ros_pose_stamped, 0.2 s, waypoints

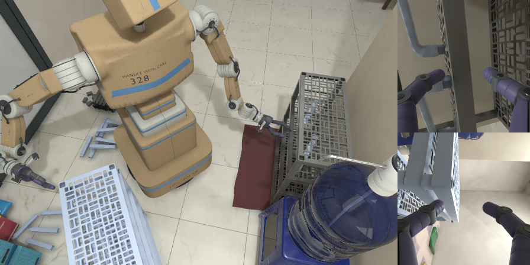R 229 -542 668, 83 56 1, 0 -2 100, 49, tips 0 -33 146, 0 33 146. L 462 518 423, 84 48 -25, -22 -12 -97, 50, tips 0 33 146, 0 -33 147. Camera 872 -267 1588, -47 29 -83, 54 84 -1
right_pose: {position: {x: 0.2294, y: -0.5425, z: 0.6675}, orientation: {x: 0.334, y: 0.620, z: 0.629, w: 0.329}}
right_gripper: {position: 0.0490}
right_thumb: {thumb_x: 0.0000, thumb_y: -0.0331, thumb_z: 0.1457}
right_index: {index_x: 0.0000, index_y: 0.0326, index_z: 0.1460}
left_pose: {position: {x: 0.4615, y: 0.5181, z: 0.4225}, orientation: {x: -0.682, y: 0.399, z: -0.307, w: 0.531}}
left_gripper: {position: 0.0496}
left_thumb: {thumb_x: 0.0000, thumb_y: 0.0335, thumb_z: 0.1464}
left_index: {index_x: 0.0000, index_y: -0.0327, index_z: 0.1469}

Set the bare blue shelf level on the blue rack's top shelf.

right_pose: {position: {x: 0.2294, y: -0.5424, z: 0.6675}, orientation: {x: 0.333, y: 0.620, z: 0.630, w: 0.329}}
right_gripper: {position: 0.0491}
right_thumb: {thumb_x: 0.0000, thumb_y: -0.0332, thumb_z: 0.1457}
right_index: {index_x: 0.0000, index_y: 0.0327, index_z: 0.1460}
left_pose: {position: {x: 0.4735, y: 0.5289, z: 0.4219}, orientation: {x: -0.683, y: 0.399, z: -0.306, w: 0.530}}
left_gripper: {position: 0.0468}
left_thumb: {thumb_x: 0.0000, thumb_y: 0.0321, thumb_z: 0.1464}
left_index: {index_x: 0.0000, index_y: -0.0312, index_z: 0.1468}
